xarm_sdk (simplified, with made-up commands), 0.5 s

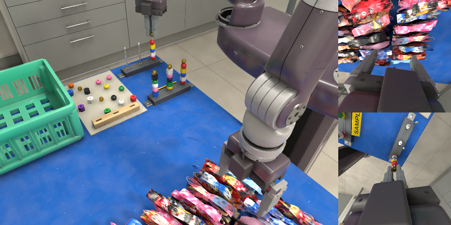R 205 -442 132, 0 0 -100, 58 -81 0, 13. L 373 179 107, 0 0 -100, 0 -100 0, 94. Base. Camera 650 329 566, -41 -61 -68, -83 56 0
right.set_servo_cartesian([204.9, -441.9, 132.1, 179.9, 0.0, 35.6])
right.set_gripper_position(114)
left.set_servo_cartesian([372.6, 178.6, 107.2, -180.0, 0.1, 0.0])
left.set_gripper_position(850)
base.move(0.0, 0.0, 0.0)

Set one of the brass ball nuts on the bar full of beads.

right.set_servo_cartesian([205.9, -442.9, 121.2, 179.9, 0.0, 35.6])
right.set_gripper_position(2)
left.set_servo_cartesian([372.6, 178.5, 107.2, -179.9, 0.0, 0.0])
